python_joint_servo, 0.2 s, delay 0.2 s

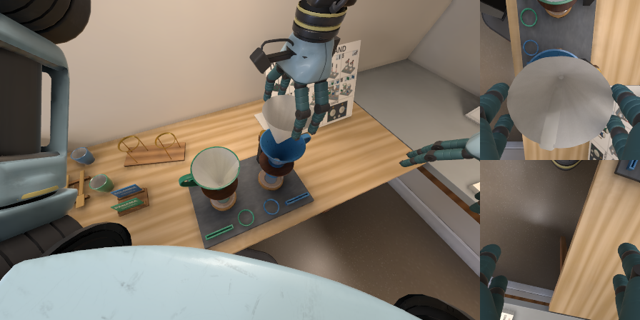R joints 93 90 -74 121 100 -106 -18, 362 -380 1021, 0 0 -100, 63 78 0, 112, tips 19 -66 131, 19 66 132, -19 66 132, -19 -66 131. L joints 131 9 -103 85 -50 89 105, 403 -32 1109, 0 1 -100, 83 56 0, 100, tips 18 58 132, 19 -58 132, -19 -58 132, -19 58 132. Torso joints 655. Base. Head 12 57. Camera 121 11 1341, 53 11 -84, 20 -98 0
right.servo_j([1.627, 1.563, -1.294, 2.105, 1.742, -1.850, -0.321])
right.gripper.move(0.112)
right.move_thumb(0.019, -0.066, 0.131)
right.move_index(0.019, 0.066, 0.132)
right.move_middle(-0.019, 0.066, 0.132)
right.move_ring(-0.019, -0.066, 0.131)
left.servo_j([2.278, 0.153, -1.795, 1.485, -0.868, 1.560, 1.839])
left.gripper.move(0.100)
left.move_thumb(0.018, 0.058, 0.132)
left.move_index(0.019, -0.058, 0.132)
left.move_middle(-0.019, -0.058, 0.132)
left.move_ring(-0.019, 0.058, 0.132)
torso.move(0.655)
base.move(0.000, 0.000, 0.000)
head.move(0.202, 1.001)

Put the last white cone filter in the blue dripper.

right.servo_j([1.627, 1.565, -1.294, 2.105, 1.743, -1.850, -0.322])
right.gripper.move(0.111)
right.move_index(0.019, 0.065, 0.132)
right.move_middle(-0.019, 0.065, 0.132)
left.servo_j([2.193, 0.133, -1.860, 1.586, -0.947, 1.401, 1.894])
left.gripper.move(0.085)
left.move_thumb(0.018, 0.056, 0.132)
left.move_index(0.019, -0.056, 0.133)
left.move_middle(-0.019, -0.055, 0.132)
left.move_ring(-0.019, 0.056, 0.132)
